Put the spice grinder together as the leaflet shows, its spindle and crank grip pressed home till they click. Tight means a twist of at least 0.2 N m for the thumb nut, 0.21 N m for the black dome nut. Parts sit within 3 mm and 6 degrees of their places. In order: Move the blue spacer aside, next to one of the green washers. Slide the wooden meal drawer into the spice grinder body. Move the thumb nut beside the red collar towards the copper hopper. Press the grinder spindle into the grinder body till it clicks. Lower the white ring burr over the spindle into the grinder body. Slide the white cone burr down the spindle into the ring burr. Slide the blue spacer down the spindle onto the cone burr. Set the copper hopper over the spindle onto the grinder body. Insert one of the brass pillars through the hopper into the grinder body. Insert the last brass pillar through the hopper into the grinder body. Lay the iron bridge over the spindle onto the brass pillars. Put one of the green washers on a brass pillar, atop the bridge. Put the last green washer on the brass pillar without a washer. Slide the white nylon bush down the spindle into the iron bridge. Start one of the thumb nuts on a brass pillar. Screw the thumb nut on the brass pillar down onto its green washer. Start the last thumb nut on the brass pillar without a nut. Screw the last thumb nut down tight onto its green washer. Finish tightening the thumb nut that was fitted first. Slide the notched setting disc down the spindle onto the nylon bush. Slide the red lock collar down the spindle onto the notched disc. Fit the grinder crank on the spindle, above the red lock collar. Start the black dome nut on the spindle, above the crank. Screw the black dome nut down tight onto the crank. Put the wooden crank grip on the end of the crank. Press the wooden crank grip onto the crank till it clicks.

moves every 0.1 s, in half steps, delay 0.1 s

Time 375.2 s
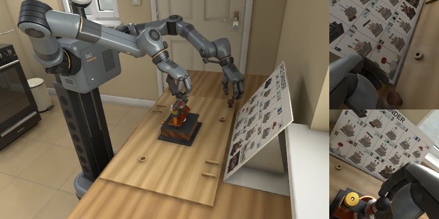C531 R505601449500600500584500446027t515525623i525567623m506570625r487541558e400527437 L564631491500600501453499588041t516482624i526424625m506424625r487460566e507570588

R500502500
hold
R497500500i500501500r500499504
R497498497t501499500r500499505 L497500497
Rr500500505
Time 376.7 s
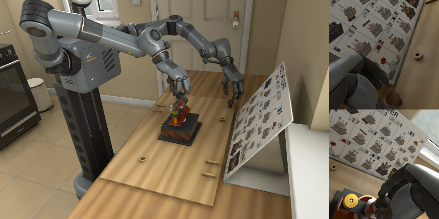C531 R505601449501600500571499429018t513531622i525565624m506566624r487540561e403526439 L564631491500600501452499588041t516482624i526424625m506424625r487460566e507570588

R494498494499560501500t508531487m500483493
R493498496499536501500t511531487i499485494m500482492r500501498
Rt512531487i499483494m500485494r500501498
L499498499
Rm500489495r500501499
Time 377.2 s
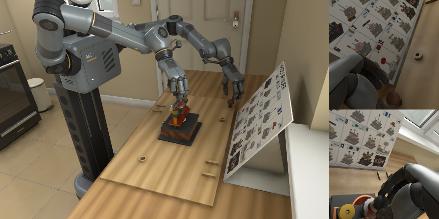C531 R504602448501600500549499413016t514531623i525566625m506560623r487541558e408524445 L564631490500600501453499588041t516482624i526424625m506424625r487460566e507570588

hold
Rt509532486i498481493m500491496r500501499
R503498503 L500500503
R503496506
hold
hold
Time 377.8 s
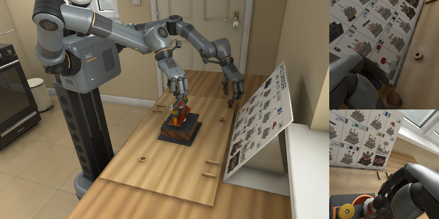C531 R504601448500600500549499413016t514531622i525567625m506561623r486542556e408524445 L564631491500600501453499588041t516482624i526424625m506424625r487460566e507570588

Rt508524491i499485495m500493497 L501516501
Rt503509498i500495499m500497499 L499532501
R504496504t500499500i500501500m500501500 L499536501
Rt500499500i500501500 L501528501
Rt500499500i500502500m500501500 L501516501
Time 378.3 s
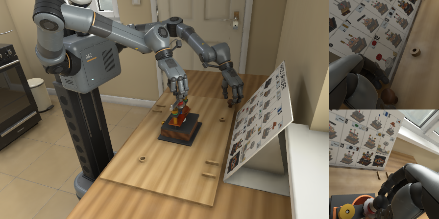C531 R505601448501600500549499413021t514529623i525569625m506564624r486542556e409524445 L564638491500600501453499588041t516482624i526424625m506424625r487460566e507573588

Rt501499500i500502500m500501500
R501496501t501494500i500505500m500505500r500499502
R499492499t502489500i501507500m500510500r500499505 L499500499
R491478494500498500500t502492501i500504500m500510500r500499505
R480464489500496500500i500501500m500506500r500499506
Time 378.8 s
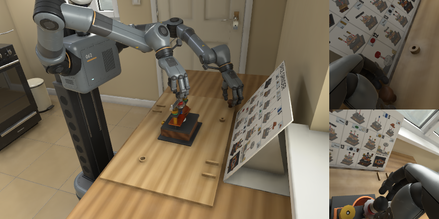C531 R504599448501600500549499413038t515520623i526575625m506574624r487541561e407523445 L564638491500600501452499588041t516482624i526424625m506424625r487460566e507573588

R450470471500490500500m500501500r500499505
R422488451501484501500r500499504e405500457
R406500441501480501500e389522441
R403502441501480501500r500500501e382548431
R405504443501480501500e379570434
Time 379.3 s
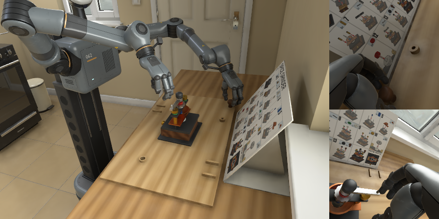C531 R485595436501600500561499421040t516519624i526575625m506575624r487540566e382527432 L564638491500600501453499588041t516482624i526424625m506424625r487460566e507574588

R408506443500480500500
R408504443500482500500
R409502447500482503500t501500500
R422502454500484503500
R440502464501488501500
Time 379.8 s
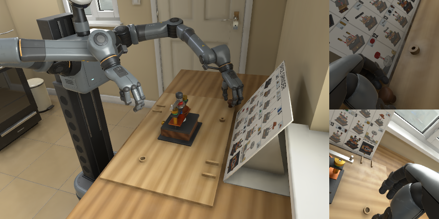C531 R463596423501600500573499432040t517519624i526575625m506575624r487540566e356544425 L564638491500600501453499588041t516482624i526424625m506424625r487460566e507574588

R469502480501494501500
R491502494
R501500499499500501500
hold
Lt500497500i500503500m500503500
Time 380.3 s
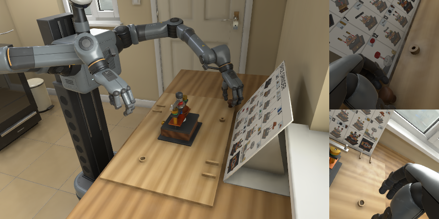C531 R457596419500600500576500435039t517519624i526575625m506575624r487540566e347553425 L564638491500600501452499588041t516482624i526424625m506424625r487460566e507574588

Lt500494500i500505500m500505500
Li500505500m500505500
Lt500495500i500505500m500506500
Lt500496500i500505500m500505500
Lt500496500i500505500m500506500
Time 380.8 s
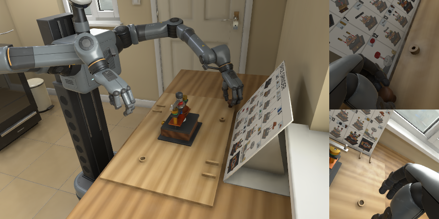C531 R457596419500600500576500435039t517519624i526575625m506575624r487540566e347553425 L564638491500600501452499588027t516475624i525432625m506432625r487460566e507574588

Lt500496500i500505500m500506500
Lt500501500i500503500m500501500
Lt501494498i500502499m500503498
Lt501487496i500504498m500505497r500500497
L500496500t502482495i500506498m500507497
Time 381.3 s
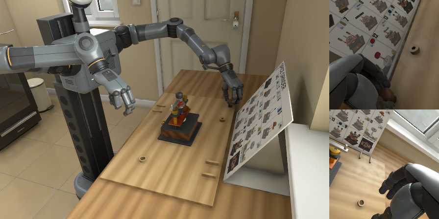C531 R457596419500600500576500435039t517519624i526575625m506575624r487540566e347553425 L564638491500600501452499588023t517474623i525434625m506434625r487460566e507574588

L499474499t501485496i499507498r500500497e497482503
L496448496m500508497r500500497e496472504
R499500501 L484422487e496466501
L470408476500502500500r500500497e496462496
L452412458500504500500
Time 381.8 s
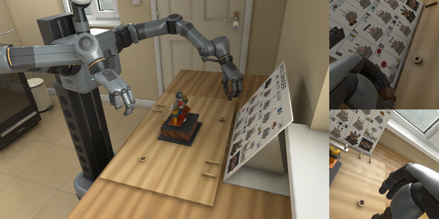C531 R457596419500600500576500435039t517519624i526575625m506575624r487540566e347552425 L561623488500600500453500588022t516473623i525434624m506434624r487460561e506566588

L437428444500506500500r500499497
L429444435500506500500
L423454433501506501500
L422458431501506501500r500499498e495476462
L422456431500506500500e494474458
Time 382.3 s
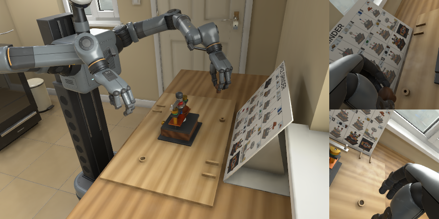C531 R457596419500600500576500435039t517519624i526575625m506575624r487540566e347552425 L542608471500600501458499591022t516473623i525434624m506434624r487458557e506560580

L422456431500506500500e493476453
L422458431499506501500e491478449
L422458431499506501500
L422458431500506500500
L423456430500506500500
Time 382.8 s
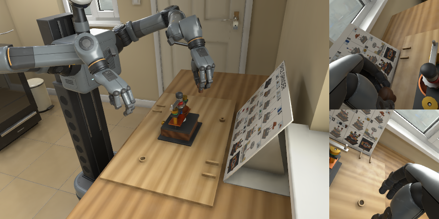C531 R457596419500600500576500435039t517519624i526575625m506575624r487540566e347552425 L521596453500600501463499593022t516473623i525434624m506434624r486458556e503554566

L422456431500506500500
L423458433500506500500e471476435
L423462433500506500500e467476434
L429478438e468486441
L439502448499504499500e476498451
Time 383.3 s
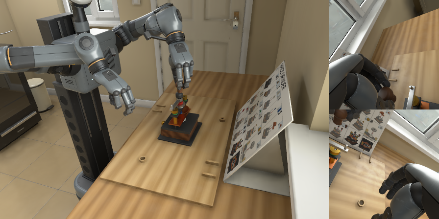C531 R457596419500600500576500435039t517519624i526575625m506575624r487540566e347552425 L501587435500600501467499594022t516473623i525434624m506434624r486458556e495549548

L466532469e490510473
L490548490
L501536501499500501500
hold
hold
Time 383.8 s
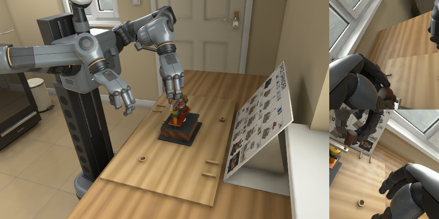C531 R457596419500600500576500435039t517519624i526575625m506575624r487540566e347552425 L496594431500600501468499595022t516473623i525434624m506434624r486458556e495552545

hold
hold
hold
L503502500
L501504499501500499500
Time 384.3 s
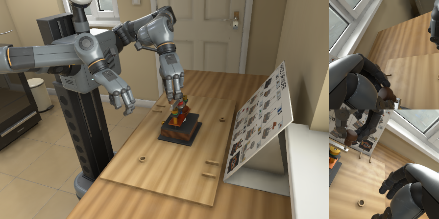C531 R457596419500600500576500435039t517519624i526575625m506575624r487540566e347552425 L496594431500600501468499595022t516473623i525434624m506434624r486458556e495552545

L500506500
L499506501
L500510500
L500512500
L500512500
